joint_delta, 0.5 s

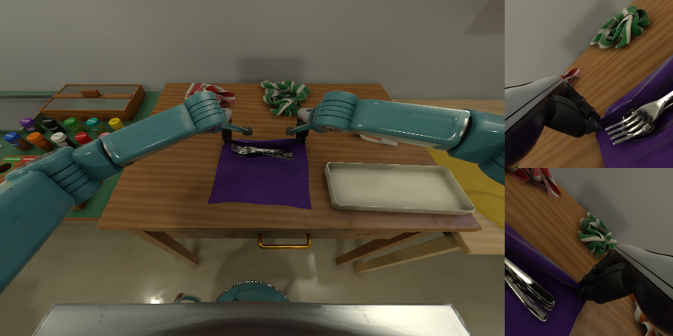R joints 88 39 -92 103 -142 68 -105, 588 -153 860, 7 0 -100, 100 1 7, 0, tips 15 37 126, 21 48 125, 4 47 125. L joints 70 24 -70 98 26 -83 66, 587 80 860, 7 0 -100, -100 -1 -7, 0, tips 14 -35 125, 21 -48 125, 4 -45 124. Torso joints 248. Base. Head 0 55. Camera 164 0 1292, 57 0 -82, 0 -100 0

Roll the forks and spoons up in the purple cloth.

R500518501536472509519500t503531487i498483492m501492495 L501512503529488490508500t504468486i498518491m501505497
